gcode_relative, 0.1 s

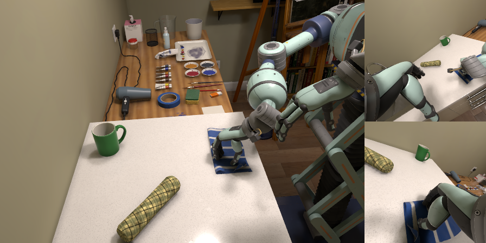R 566 191 16, 11 11 -99, 79 -61 2, 37, tips 15 21 124, 21 73 125, 4 72 124, -12 74 122. L 430 388 283, 0 0 -100, -100 0 0, 96, tips 15 12 123, 21 -106 124, 4 -106 125, -13 -107 122. Camera 714 911 717, -1 -80 -60, -100 6 -5

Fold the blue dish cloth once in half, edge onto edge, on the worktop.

T1 G91 G1 X-0.5 Y1.0 Z-0.2 A0.0 B0.4 C0.0 S45.1
T1 M100 (index) 0.0 -1.2 0.0
T1 M100 (ring) 0.0 -1.4 0.0
